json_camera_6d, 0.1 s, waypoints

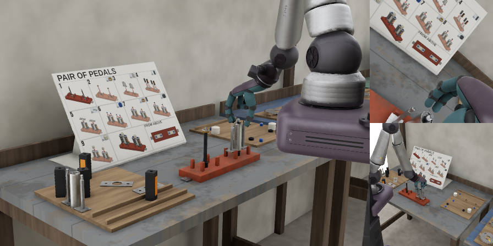R 162 -8 1430, -5 96 29, -74 -23 63, 38, tips 16 22 124, 24 74 125, 6 76 127, -10 40 66, -21 39 60. Base. Camera 1261, 1 -97 -24
{"arm": {"position": [0.162, -0.008, 1.430], "rotation": [-0.667, 0.180, -0.723, -0.743, -0.231, 0.629], "gripper": 0.038, "thumb": [0.016, 0.022, 0.124], "index": [0.024, 0.074, 0.125], "middle": [0.006, 0.076, 0.127], "ring": [-0.010, 0.040, 0.066], "little": [-0.021, 0.039, 0.060]}, "base": [0.000, 0.000, 0.000]}

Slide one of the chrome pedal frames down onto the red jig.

{"arm": {"position": [0.161, -0.017, 1.428], "rotation": [-0.667, 0.174, -0.724, -0.743, -0.224, 0.631], "gripper": 0.039, "thumb": [0.015, 0.021, 0.124], "index": [0.024, 0.072, 0.125], "middle": [0.006, 0.075, 0.126], "ring": [-0.010, 0.040, 0.066], "little": [-0.021, 0.039, 0.060]}, "base": [0.000, 0.000, 0.000]}
